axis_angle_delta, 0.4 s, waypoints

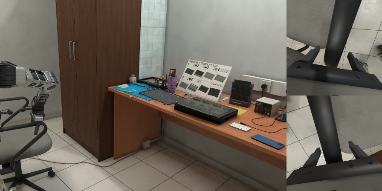R 551 -188 636, 14 28 -95, 88 40 25, 90. L 460 -5 644, 25 9 -96, -87 -41 -26, 90. Base. Camera -983 -585 1320, 94 -19 -29, -19 -98 4

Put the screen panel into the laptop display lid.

right position: -1.8 -3.5 11.8; rotation: 0.53 0.56 -0.64 0.1
left position: -3.0 -1.1 12.1; rotation: -0.61 0.79 -0.02 0.2
base: 0.0 0.0 0.0
